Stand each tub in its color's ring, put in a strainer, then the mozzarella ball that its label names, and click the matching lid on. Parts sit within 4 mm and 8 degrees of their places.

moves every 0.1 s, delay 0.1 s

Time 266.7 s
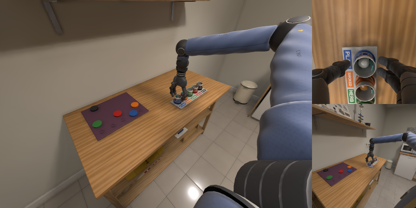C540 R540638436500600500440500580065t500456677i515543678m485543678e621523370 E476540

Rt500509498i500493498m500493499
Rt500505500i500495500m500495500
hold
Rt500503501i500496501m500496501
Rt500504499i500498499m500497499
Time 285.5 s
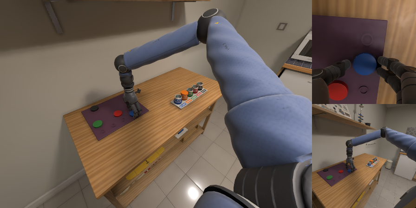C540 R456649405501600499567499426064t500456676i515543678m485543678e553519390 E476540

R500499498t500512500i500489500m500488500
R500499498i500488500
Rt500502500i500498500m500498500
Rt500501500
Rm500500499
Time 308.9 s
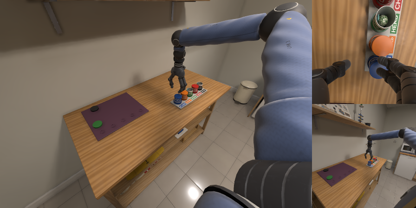C540 R534629449502600500567499426064t500456677i515542678m485542678e607514375 E476540

R451502473
R450502473e474500511
R451501474e473499510
R451502474e471501511
R451502473e470503511
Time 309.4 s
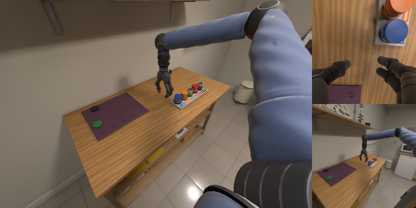C540 R509630435502600499567498426064t500456677i515542678m485542678e595513380 E476540

R451501474e469501510
R451502473e467502510
R450502473e465504510
R450503473e464503509
R450502474e463504508
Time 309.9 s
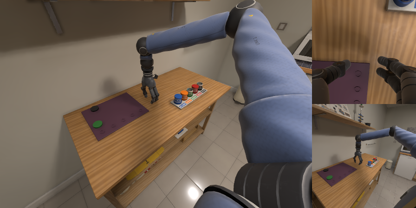C540 R483632422502600499567498426064t500456677i515542678m485542678e578513385 E476540

R451502473e461504507
R450502473e460504506
R451501474e460502504
R451502473
R450502473
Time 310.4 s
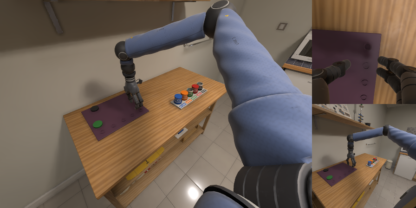C540 R457634408501600499567498426064t500456677i515542678m485542678e556513388 E476540

R450502473
R451502473
R451503473e455504497
R450502473
R450502473
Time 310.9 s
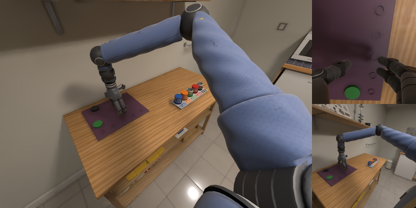C540 R432636395502600499567498426064t500456677i515542678m485542678e533515388 E476540

R450503473
R454506475
R459509477
R468511482e469510493
R480513488
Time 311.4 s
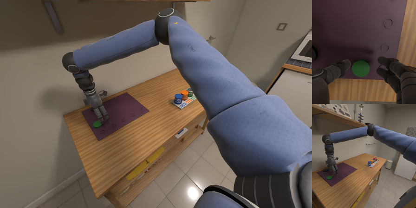C540 R408639382502600498567498426064t500456677i515542678m485542678e509519384 E476540

R490510494
hold
R499500499
hold
hold
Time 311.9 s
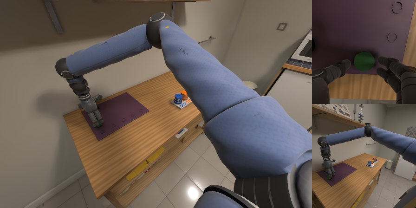C540 R402643379501600499567498426064t500456677i515542678m485542678e503521383 E476540

R499503499
R499508499
R499511499
R499509499
R500508499
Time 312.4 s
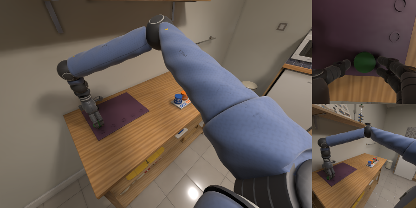C540 R402646380501600498567498426064t500456677i515542678m485542678e503523383 E476540

R500506499
hold
Rt500499500
hold
hold
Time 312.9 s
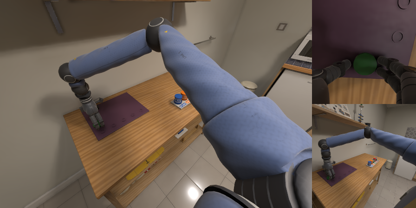C540 R401649380500600499567499426063t500456676i515542678m485542678e502525383 E476540

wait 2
Rt500508500i500492500m500492500
R500500498t500512500i500488500m500488500
Rt500504500i500499500m500499500
Rt500502500i500499500m500499500
hold
Rt500503499i500496499m500496499
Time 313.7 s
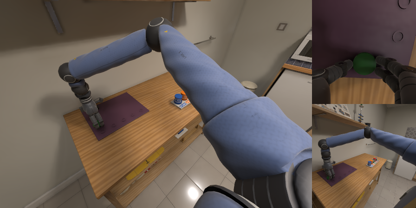C540 R401649380501600499567499426053t500461676i515537678m485537678e502525383 E476540

hold
R500500499t500503500
R500499499i500498500m500498500
R500498499
R500497499
R500495499
R500491499
R500488498
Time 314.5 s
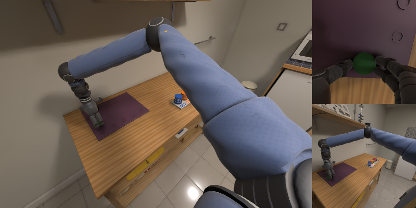C540 R402648380501600499567498426052t500462677i515536678m485536678e502524383 E476540

R500483498
R499480499
R499484499
hold
hold
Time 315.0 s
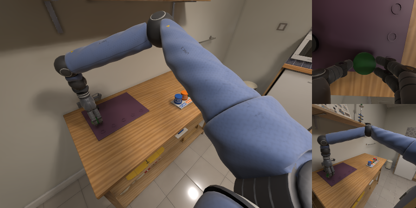C540 R402640380501600499567498426052t500462677i515536678m485536678e504520382 E476540

hold
hold
hold
R501499499
hold
hold
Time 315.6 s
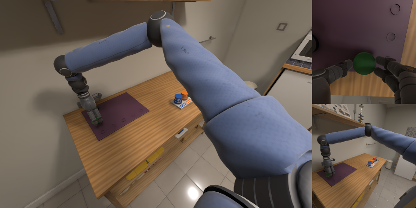C540 R402640380501600499567498426052t500462677i515536678m485536678e504520382 E476540

hold
R505492501
R513485505
R526483511e526488505
R536486516
R544489521
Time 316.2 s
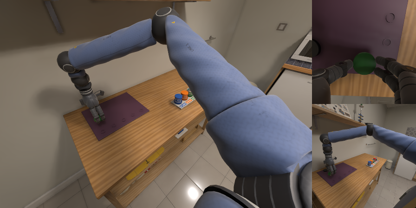C540 R410636383501600499567499426052t500462677i515536678m485536678e514515384 E476540

R547493522
R548495522
R547495521e544495505
R547494522
R547494522
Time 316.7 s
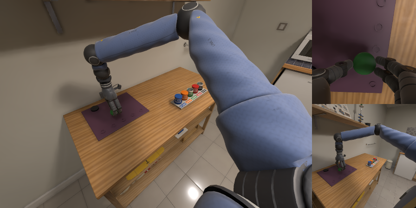C540 R432633394501600499567499426052t500462677i515536678m485536678e534513387 E476540

R548495522
R547495522e542499500
R548495522e541498498
R547495521e541499497
R548495521e541500496
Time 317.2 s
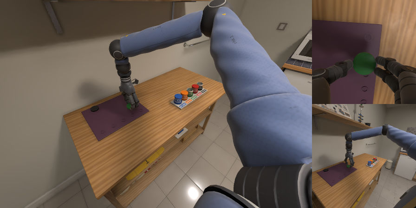C540 R457631406501600499567499426052t500462677i515536678m485536678e557512387 E476540

R547495522e539501495
R548495522e538502494
R547495522e536502493
R547494522e536501492
R547494521e534503492
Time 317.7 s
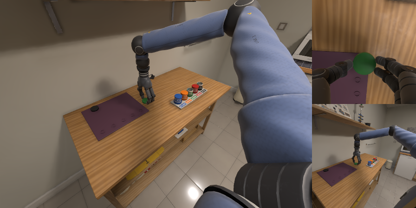C540 R482629418500600499567499426052t500462677i515536678m485536678e579511384 E476540

R548495521e533504492
R547495522e531503491
R548495522e528503491
R547495521e526504491
R547494521e527504490
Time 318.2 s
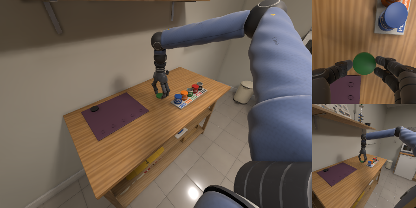C540 R510627432500600499567499426052t500462677i515536678m485536678e600512378 E476540

R547494521e524505491
R548495522e522504491
R547495522
R547494522
R547494520
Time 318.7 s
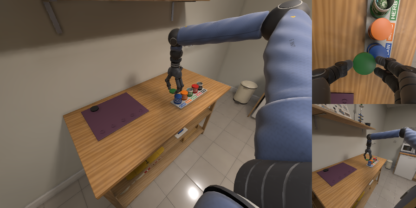C540 R532625443500600499567499426052t500462677i515536678m485536678e610513373 E476540

R547495521
R547497521e511504495
R544500520e507503497
R537503517
R525507511
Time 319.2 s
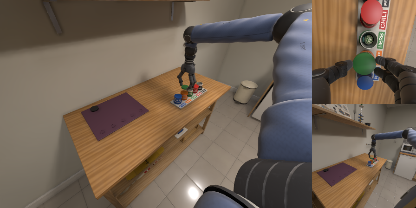C540 R557624455500600499567499426052t500462677i515536678m485536678e618515369 E476540

R514509505
R505505501
hold
R499498499
hold
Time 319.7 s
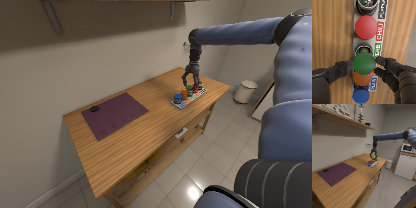C540 R565628458501600499567499426052t500462677i515536678m485536678e620518369 E476540

hold
hold
R499498498
hold
hold
R499498499
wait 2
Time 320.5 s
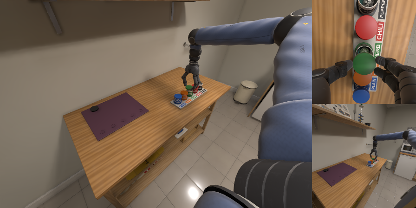C540 R564628458501600499567499426052t500462677i515536678m485536678e620518369 E476540

R504500503
R508503506
R508505506
R505505503
R502504501
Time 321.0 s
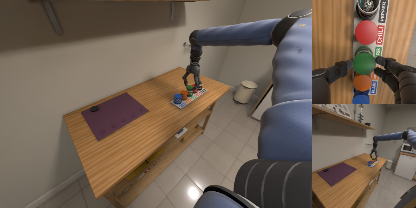C540 R567630461501600499567499426052t500462677i515536678m485536678e620519369 E476540

R500504499
R499503498
R500503498
R500503499
R499503499
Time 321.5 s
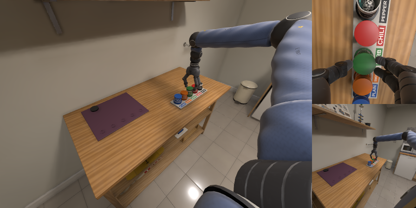C540 R568633461501600499567499426052t500462677i515536678m485536678e620520370 E476540

hold
hold
hold
R500498498
Rt500501500i500499500m500499500
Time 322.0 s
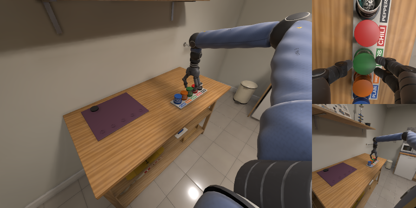C540 R567634461501600499567499426052t500462677i515536678m485536678e619521370 E476540

Rt500501500i500500501m500500501
Rt500498500i500502500m500502500
Rt500497500i500503500m500503500
Rt500496500i500504500m500504500
Rt500496500i500505500m500505500
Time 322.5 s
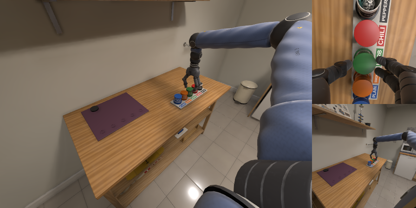C540 R567634461501600499567499426058t500459677i515539678m485539678e620521370 E476540

Rt500497500
hold
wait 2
R499495499
R499489499
R493484497500501500500
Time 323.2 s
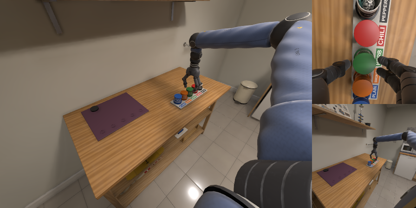C540 R567634461501600499567499426064t500456677i515543678m485543678e620520370 E476540

R482480494500502500500e489491504
R468482492500504500500
R455488489500506500500
R448497487500507500500
R445501487500508500500e472500515
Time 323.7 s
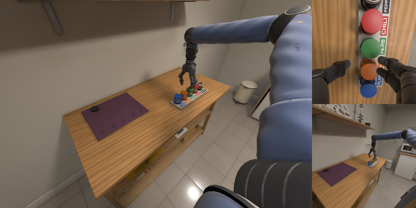C540 R553626458501600499561499421064t500456677i515543678m485543678e613516373 E476540

R445502487500508500500e470499515
R446502486500507500500
R446501486500507500500
R446502486500507501500
R445502486500507501500e467504514
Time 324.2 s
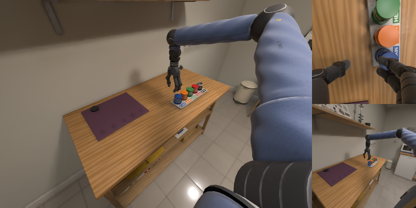C540 R527628452502600499551498414064t500456677i515543678m485543678e601515378 E476540

R446502487500508501500e465502513
R444502486500508501500
R445502486500507500500
R445502486500507500500
R446503487500507501500e461505510
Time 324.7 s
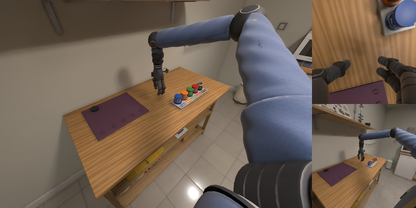C540 R496630445501600498538498407064t500456677i515543678m485543678e579517386 E476540

R446502487501507501500
R446502486501507500500e456498506
R445502486500508500500e452494504
R445501487500508501500e454497503
R447502487500507501500
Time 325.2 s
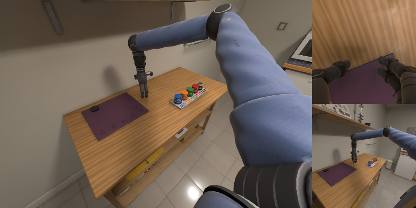C540 R467632438501600498524498403064t500456677i515543678m485543678e555515388 E476540

R446502486501507501500
R446502486501507500500
R445502486500507500500
R446502486500508500500e451511498
R446503486501508501500e452510496
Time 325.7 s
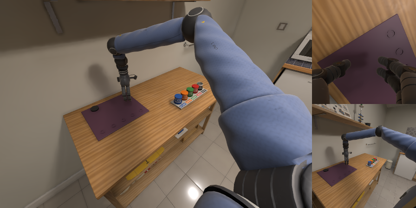C540 R439634432501600498511498401064t500456677i515543678m485543678e531519389 E476540

R446502486501507501500e449504492
R446502487501507501500e446500488
R446501487501507500500e445503486
R445502486500507500500
R446503486500508501500
